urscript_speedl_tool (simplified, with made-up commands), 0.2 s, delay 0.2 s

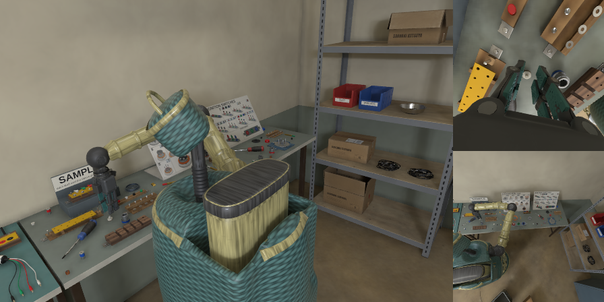R -536 679 1067, 0 100 0, 90 0 -45, 25. Base. Camera 735, -2 39 92, 100 6 0

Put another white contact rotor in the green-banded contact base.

speedl(in_tool([0.005, 0.003, 0.052, 0.00, 0.00, 0.00]), a=5)
rq_move(199)
set_base([0.000, 0.000, 0.00])
